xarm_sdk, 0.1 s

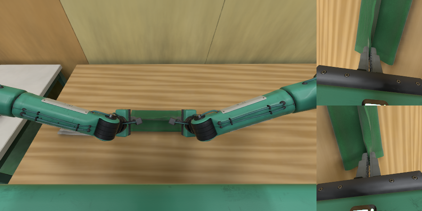R 492 -104 857, 62 25 -74, 77 0 64, 4. L 494 123 856, 62 -25 -74, -77 0 -64, 4. Base. Head 0 52. Camera 130 0 1435, 61 0 -79, 0 -100 0
right.set_servo_cartesian([491.6, -104.2, 857.0, 139.1, -11.1, 99.3])
right.set_gripper_position(33)
left.set_servo_cartesian([493.6, 122.9, 855.6, -139.1, -11.0, -99.7])
left.set_gripper_position(29)
base.move(0.0, 0.0, 0.0)
head.move(-0.1, 52.0)

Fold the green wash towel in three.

right.set_servo_cartesian([474.7, -104.1, 844.5, 134.2, -10.3, 100.2])
right.set_gripper_position(31)
left.set_servo_cartesian([476.7, 123.1, 842.2, -134.1, -10.1, -100.6])
left.set_gripper_position(46)
base.move(0.0, -0.1, 0.0)
head.move(-0.2, 52.0)
